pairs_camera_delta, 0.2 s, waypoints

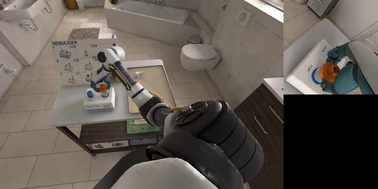R -220 -33 734, 0 62 79, -97 20 -15, 40, tips 15 19 124, 24 73 125, 6 74 125, -10 40 64, -22 40 58. Base. Head -47 52. Camera 700, 0 -61 -79

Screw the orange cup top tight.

position x=-1 y=+2 z=+2 rotation rx=+0.2 ry=+12.7 rz=+16.2 grip=-16 thumb thumb_x=+2 thumb_y=+17 thumb_z=-4 index index_x=-1 index_y=-10 index_z=-2 middle middle_x=+0 middle_y=-11 middle_z=-3 ring ring_x=+0 ring_y=+0 ring_z=-3 little little_x=+1 little_y=+0 little_z=-1 | base forward=+0 left=+0 turn_left=+0.0
